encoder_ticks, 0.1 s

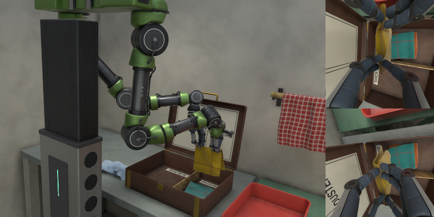R joints 34 -12 119 34 -60 142, 460 -379 1033, 29 3 -96, -96 0 -29, 0, tips 0 -8 146, 12 9 147, -12 9 147. L joints -50 35 63 25 -104 49, 460 -284 1033, 29 -22 -93, -95 0 -30, 1, tips 0 13 145, 12 -2 147, -12 -8 146. Torso joints 795. Base. Camera -779 -905 1532, 80 56 -23, 58 -81 5
2432,1908,3407,2436,1363,3669,0,0,-8,146,12,9,147,-12,9,147,1479,2450,2761,2333,864,2601,1,0,13,145,12,-2,147,-12,-8,146,795,0,0,2048

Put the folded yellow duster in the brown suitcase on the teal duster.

2434,1907,3408,2437,1362,3668,0,0,6,139,12,-2,142,-12,-3,142,1480,2449,2762,2332,863,2601,0,0,0,140,12,10,141,-12,0,143,770,0,0,2048
